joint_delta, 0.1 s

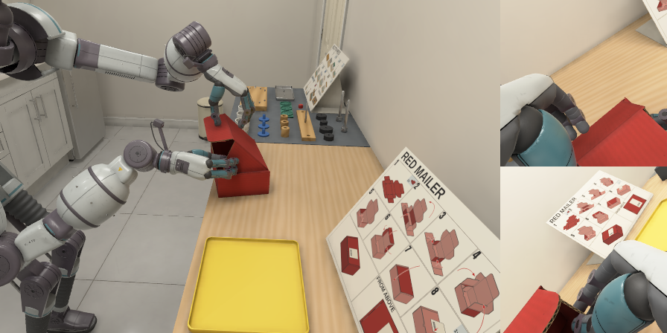R joints 37 15 -24 121 -25 -54 120, 764 -83 975, 80 56 -21, 58 -82 1, 0, tips 22 46 153, 30 68 154, 7 66 154. L joints 95 27 -57 108 42 -104 63, 752 25 1061, -5 0 -100, -100 -6 5, 50, tips 21 -23 153, 30 -93 155, 6 -94 154. Torso joints 442. Base. Camera 847 -1011 1460, -3 88 -47, 100 4 3

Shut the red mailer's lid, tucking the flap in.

R501502500499504501499499t501511497i499495498m500494497 L483514487529445534514499t500500500i500501500 B500500500
